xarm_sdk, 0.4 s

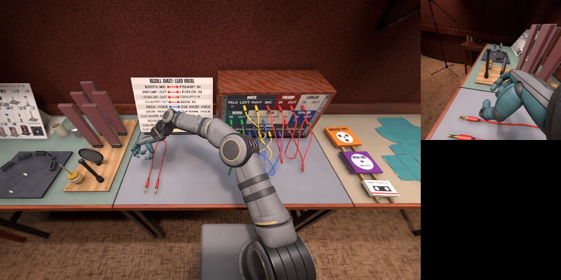R 408 439 144, -59 17 -79, 25 97 2, 13, tips 14 21 91, 14 58 91, 5 36 63. Base. Head 0 49. Camera 18 160 710, 66 0 -75, 0 -100 0
arm.set_servo_cartesian([408.0, 439.2, 144.1, 178.9, -37.8, 166.0])
arm.set_gripper_position(137)
arm.move_thumb(13.8, 21.4, 90.6)
arm.move_index(14.5, 57.8, 91.4)
arm.move_middle(5.2, 36.2, 62.8)
base.move(0.0, 0.0, 0.0)
head.move(-0.1, 48.8)

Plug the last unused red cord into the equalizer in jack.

arm.set_servo_cartesian([397.1, 426.6, 78.0, 178.2, -37.9, 179.5])
arm.set_gripper_position(141)
arm.move_thumb(13.9, 21.3, 90.6)
arm.move_index(14.4, 58.1, 91.1)
arm.move_middle(5.2, 36.1, 62.8)
base.move(0.1, 0.0, 0.0)
